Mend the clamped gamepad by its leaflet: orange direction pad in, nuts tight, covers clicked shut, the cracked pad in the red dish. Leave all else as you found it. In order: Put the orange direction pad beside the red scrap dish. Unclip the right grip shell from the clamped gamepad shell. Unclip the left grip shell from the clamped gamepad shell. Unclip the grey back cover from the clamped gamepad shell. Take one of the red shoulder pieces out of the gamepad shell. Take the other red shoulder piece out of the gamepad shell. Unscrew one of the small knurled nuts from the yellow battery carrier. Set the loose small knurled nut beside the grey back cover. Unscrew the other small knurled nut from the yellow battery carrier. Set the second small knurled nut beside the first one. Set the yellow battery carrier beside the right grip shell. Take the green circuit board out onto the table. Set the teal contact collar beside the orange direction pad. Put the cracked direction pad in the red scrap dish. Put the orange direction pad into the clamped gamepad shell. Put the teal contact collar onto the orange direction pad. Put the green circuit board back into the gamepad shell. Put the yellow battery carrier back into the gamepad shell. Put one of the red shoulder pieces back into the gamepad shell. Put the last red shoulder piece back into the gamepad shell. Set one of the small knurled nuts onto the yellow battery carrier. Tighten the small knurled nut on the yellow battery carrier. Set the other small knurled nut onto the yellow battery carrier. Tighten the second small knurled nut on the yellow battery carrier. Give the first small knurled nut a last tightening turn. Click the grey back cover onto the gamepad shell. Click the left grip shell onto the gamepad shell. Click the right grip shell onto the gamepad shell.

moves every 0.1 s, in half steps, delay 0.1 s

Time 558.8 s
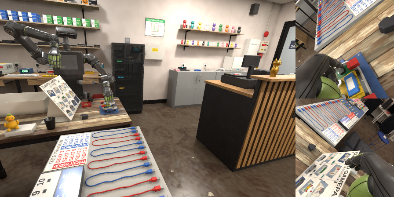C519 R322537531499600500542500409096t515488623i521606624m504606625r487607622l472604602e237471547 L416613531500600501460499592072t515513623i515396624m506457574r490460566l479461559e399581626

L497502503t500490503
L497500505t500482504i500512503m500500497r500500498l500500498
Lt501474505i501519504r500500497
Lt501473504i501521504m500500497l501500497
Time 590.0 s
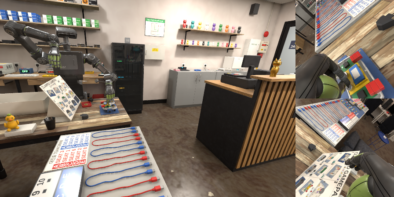C519 R322537531499600500542500409096t515488623i521606624m504606625r487607622l472604602e237471547 L418610536500600500467500594000t509447618i518449623m507455567r490459559l479460553e405577634

L497494503
L497490503t506518505i499490503
L496488501t505513504i498495501m500501504r500500502
L498488501i499499500m500500502
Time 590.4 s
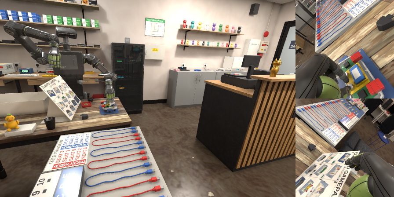C519 R322537531499600500542500409096t515488623i521606624m504606625r487607622l472604602e237471547 L418609537500600500467500594002t514464623i517440625m507455572r490460566l479461560e405576634

L498484501t501502501m500500502
L498484501t500503500i499497500m500500501
L498488501t500503500
hold
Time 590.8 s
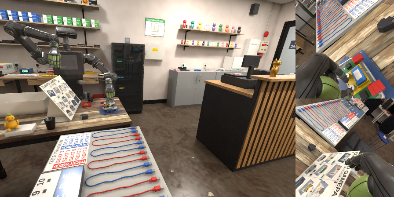C519 R322537531499600500542501409096t515488623i521606624m504606625r487607622l472604602e237471547 L418607536500600500467500594007t515468624i515438625m507456574r490460566l479461560e406576633

L498496501
Li500499500
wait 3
L497506503
L496514506502498499500
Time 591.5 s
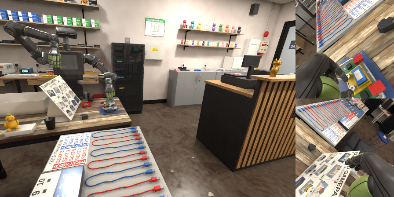C519 R322537531499600500542500409096t515488623i521606624m504606625r487607622l472604602e237471547 L418607536500600500467500594009t515470624i515436625m507456574r490460566l479461560e406575633

L496518506
L497516503
L498512501
L498508501
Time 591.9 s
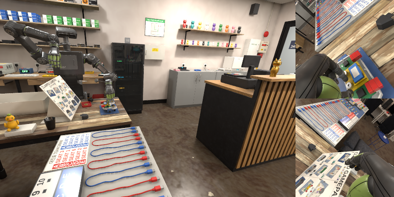C519 R322537531499600500542500409096t515488623i521606624m504606625r487607622l472604602e237471547 L418610537500600501466499594009t515470624i515436625m507456574r490460566l479461560e405577634

hold
hold
hold
hold
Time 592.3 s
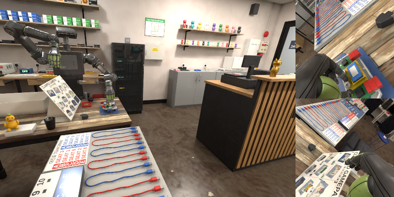C519 R322537531499600500542500409096t515488623i521606624m504606625r487607622l472604602e237471547 L418612537500600501466499594009t515470624i515436625m507456574r490460566l479461560e405577634

hold
hold
hold
hold
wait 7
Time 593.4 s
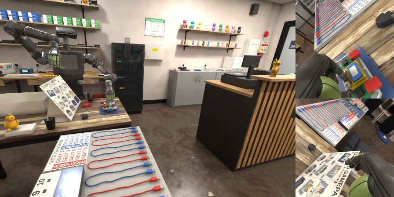C519 R322537531499600500542500409096t515488623i521606624m504606625r487607622l472604602e237471547 L418612537500600501466499594009t515470624i515436625m507456574r490460566l479461560e405577634

L498498501500540500500
L497498499500578500500t500495500i500505500
L500498500500562500500e520472495
Lt500495500
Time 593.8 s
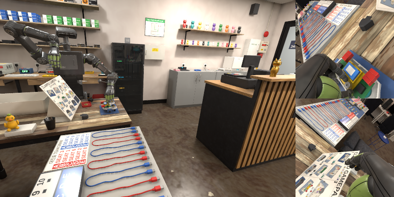C519 R322537531499600500542500409096t515488623i521606624m504606625r487607622l472604602e237471547 L418612537500600500499500600006t515468625i515438626m507456574r490460566l479461560e407574634

Lt501496499i501504499
Lt502483494i503516494m500500498r500499498l500500498
Lt503471487i505527487m500500497r500500497l501500497
Lt503468485i506530484m500500497
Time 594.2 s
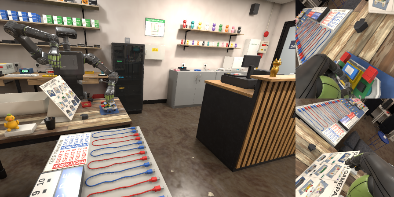C519 R322537531499600500542500409096t515488623i521606624m504606625r487607622l472604602e237471547 L418612537500600500504500600002t516465624i516441625m507456573r490460565l479461559e408572634

L498498501500488500500t503467483i506532482m500500497r500500497l501499497
L496498501500476500500t503466483i506533481m500500497r500500497
L496498501500468500500t503467483m500500497l500500498
L496498501500468500500t503469484i506531483m500500497r500500497l500500498
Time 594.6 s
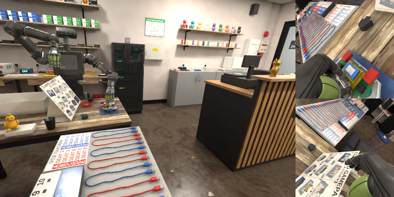C519 R322537531499600500542500409096t515488623i521606624m504606625r487607622l472604602e237471547 L418612537499600500492500600000t515464624i516442625m507456570r491460561l479460555e408573634

L498498501500468500500t504470486i505529485m500500497l500500498
L498496501500468500500t506472487i505527486m500500497r499500497l500499498
L499496503500468500500t506473488i504526487m500500497r499499498l500499498
L499496503500468500500t507475489i504525488m500500497
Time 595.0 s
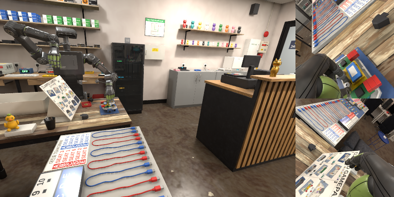C519 R322537531499600500542500409096t515488623i521606624m504606625r487607622l472604602e237471547 L418612537499600500468499595000t512464623i516442625m507456566r490460558l479460553e406575635

L499496503502468499500i504524488r500499499l500499499
L499496503501468497500t508476490i503523489m500499498r500499499l500499499
L499496503501468497500
L499496503500468500500t508480492i503520491
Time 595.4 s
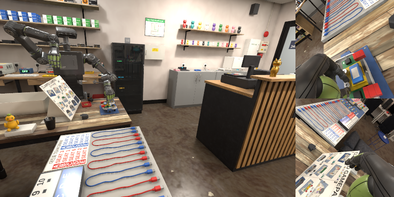C519 R322537531499600500542501409096t515488623i521606624m504606625r487607622l472604602e237471547 L418612537499600501446499584000t511464623i516442625m507455563r490459557l478459552e404578633

L499496503500480500500t502492498i502508498
Lt499501500i499499500m500501501r500501500
L496496499500500500500t499503500i496497500
Lt500503500i499497500
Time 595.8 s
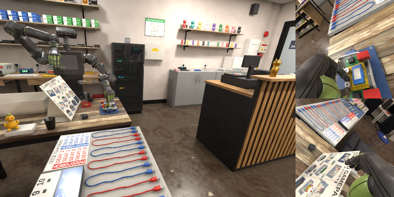C519 R322537531499600500542500409096t515488623i521606624m504606625r487607622l472604602e237471547 L418612537499600501436499577002t511465624i518440625m507455563r490459557l478458551e402579631

Li499499500
L498496501500504500500t500502500i499499500l500500501
L503498503500536500500
L508500504500576500500
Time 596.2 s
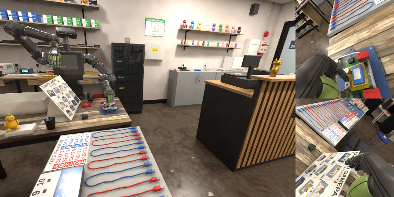C519 R322537531499600500542500409096t515488623i521606624m504606625r487607622l472604602e237471547 L418612537499600501439498580006t511467623i518438625m507456564r490460557l478458552e402579631

L503498501500594500500t501502500i499500500m500501504r500500503l500500501
L493498498500594500500t504497501i498503500m499501511r500500509l501503508
L490498497498562501500
L494500500498524501500i499500500r500500506
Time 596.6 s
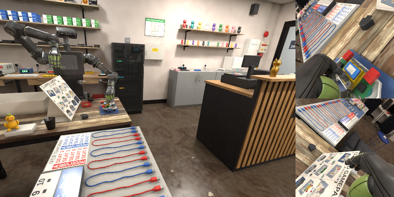C519 R322537531499600500542500409096t515488623i521606624m504606625r487607622l472604602e237471547 L419612537500600501499499600005t513468624i516439625m506457571r490460562l478461556e408573634

Lt501496499i500505499l500500501
Lt502481493i503519493m500500498r500500498l500499498
Lt504469485i506532484m500500497r500500497l501500497
L496498501500498500500t506465482i508535480m500500497l501499497
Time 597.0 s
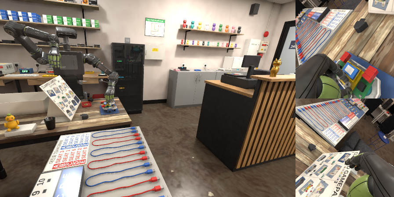C519 R322537531499600500542500409096t515488623i521606624m504606625r487607622l472604602e237471547 L418612537500600500504500600001t514464624i516441625m506457573r490460565l478461558e408572634

L496498501500488500500i507535480m500500497r500500497l501499497
L494498500500476500500m500500497r500500497
L492498501500468500500m500500497l500500498
L492496501500466500500t507469485i506531483m500500497r500500497l500500498
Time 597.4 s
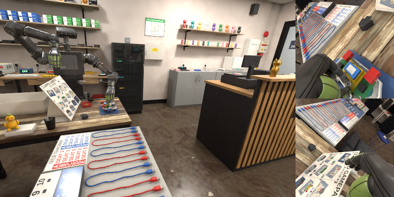C519 R322537531499600500542500409096t515488623i521606624m504606625r487607622l472604602e237471547 L419612537500600500492500600000t512463623i516443625m506457570r490460561l479460555e408572635

L492496501500466500500t508472487i505529485m500500497l500500498
L494496502500468500500t509475489i505526487m500500497r500499497l500499498
L494496502500468500500t510477490i504524489m500500497l500499498
L494496502502466499500t511479491i504522490m500500497
